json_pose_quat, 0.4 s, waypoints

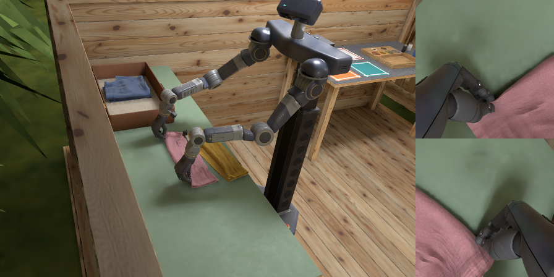R 602 -225 30, -37 0 -93, 93 1 -37, 0, tips 12 50 121, 20 45 124, 4 52 126, -12 48 122, -28 49 109. L 611 117 32, -37 0 -93, -93 0 37, 0, tips 15 -38 125, 22 -52 126, 6 -51 125, -12 -47 121, -28 -49 110. Base. Camera 1169 1273 1165, -40 -71 -58, -90 43 9
{"right": {"position": [0.602, -0.225, 0.030], "rotation": [0.134, -0.692, -0.697, 0.133], "gripper": 0.000, "thumb": [0.012, 0.050, 0.121], "index": [0.020, 0.045, 0.124], "middle": [0.004, 0.052, 0.126], "ring": [-0.012, 0.048, 0.122], "little": [-0.028, 0.049, 0.109]}, "left": {"position": [0.611, 0.117, 0.032], "rotation": [0.134, 0.696, -0.693, -0.134], "gripper": 0.000, "thumb": [0.015, -0.038, 0.125], "index": [0.022, -0.052, 0.126], "middle": [0.006, -0.051, 0.125], "ring": [-0.012, -0.047, 0.121], "little": [-0.028, -0.049, 0.110]}, "base": [0.000, 0.000, 0.000]}

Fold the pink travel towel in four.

{"right": {"gripper": 0.044, "thumb": [0.013, 0.016, 0.123], "index": [0.024, 0.077, 0.127], "middle": [0.003, 0.075, 0.126], "ring": [-0.013, 0.077, 0.122], "little": [-0.028, 0.076, 0.110]}, "left": {"gripper": 0.043, "thumb": [0.015, -0.014, 0.124], "index": [0.020, -0.077, 0.125], "middle": [0.004, -0.075, 0.125], "ring": [-0.013, -0.076, 0.122], "little": [-0.028, -0.077, 0.110]}}
